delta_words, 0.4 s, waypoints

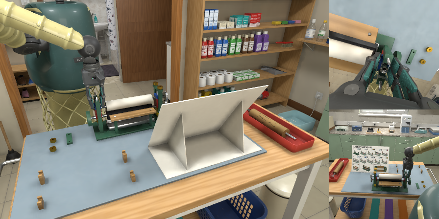R -287 423 879, 0 100 0, -92 -1 -39, 31. Base. Camera 1439, 0 46 89, 100 0 0

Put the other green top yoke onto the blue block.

R left 2 up 33 near 1 open 4 B500500500
